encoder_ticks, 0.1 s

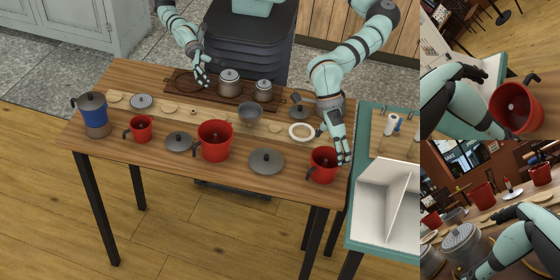R joints -6 25 -32 129 17 -29 91, 364 -33 856, 23 93 -28, 97 -24 0, 81, tips 13 -14 101, 18 90 104, 3 93 103. L joints 72 59 -62 77 74 -90 104, 647 355 906, 0 0 -100, -77 -64 0, 81, tips 13 16 101, 18 -94 101, 3 -95 103. Torso joints 225. Base. Camera 1501 292 1788, -66 -20 -73, -28 96 -1
1975,2328,1680,3511,2237,1715,3079,81,13,-14,101,18,90,104,3,93,103,2866,2720,1341,2921,2888,1026,3236,81,13,16,101,18,-94,101,3,-95,103,225,0,0,2048

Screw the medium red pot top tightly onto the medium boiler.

1992,2259,1654,3457,2203,1720,3060,81,13,-14,101,18,93,102,3,94,103,2866,2719,1341,2920,2888,1026,3236,81,13,16,101,18,-94,102,3,-95,103,225,0,0,2048
